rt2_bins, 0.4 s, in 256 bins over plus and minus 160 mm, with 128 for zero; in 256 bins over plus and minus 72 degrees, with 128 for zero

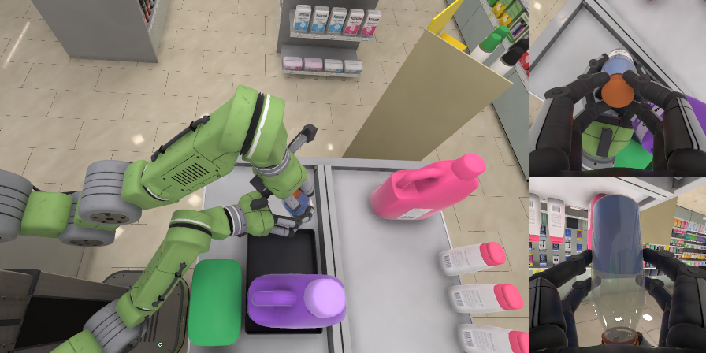R 668 255 204, 87 37 -32, -42 90 -11, 52, tips 19 -34 146, 18 34 146, -18 31 146, -18 -30 146. L 636 251 286, 33 6 -94, 63 -76 17, 14, tips 21 13 146, 18 -17 146, -18 -14 145, -18 16 145. Camera 548 33 799, 7 43 -90, 100 0 7

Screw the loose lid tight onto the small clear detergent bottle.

0 128 128 128 128 128 128 180 128 128 128 128 128 128 128 128 128 128 128 128 128 128 128 128 128 128 223 132 137 131 126 112 134 126 117 132 126 142 133
